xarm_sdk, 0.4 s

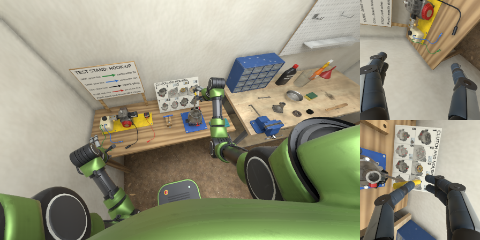R 694 -267 1183, 74 31 -59, 55 23 81, 21, tips 0 -20 145, 12 18 146, -12 19 147. L 425 385 1148, 69 33 -65, -58 -28 -76, 126, tips 0 75 145, 12 -74 147, -12 -74 147. Base. Head -12 58. Camera 100 -14 1834, 52 -11 -85, -21 -98 0
right.set_servo_cartesian([694.2, -266.7, 1182.7, 126.4, 0.2, 112.7])
right.set_gripper_position(142)
right.move_thumb(0.0, -19.5, 145.3)
right.move_index(11.5, 18.5, 146.4)
right.move_middle(-11.5, 18.9, 146.7)
left.set_servo_cartesian([424.5, 384.8, 1148.0, -130.2, -0.1, -64.5])
left.set_gripper_position(850)
left.move_thumb(0.0, 75.2, 145.4)
left.move_index(11.5, -74.1, 146.5)
left.move_middle(-11.5, -74.1, 146.5)
base.move(0.0, 0.0, 0.0)
head.move(-11.9, 58.1)

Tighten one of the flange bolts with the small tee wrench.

right.set_servo_cartesian([695.8, -286.0, 1183.3, 126.3, 0.0, 169.0])
right.move_thumb(0.0, -19.8, 145.3)
right.move_index(11.5, 18.6, 146.3)
right.move_middle(-11.5, 19.0, 146.7)
left.set_servo_cartesian([424.9, 384.4, 1148.0, -130.3, -0.1, -64.4])
base.move(0.1, 0.1, 0.0)
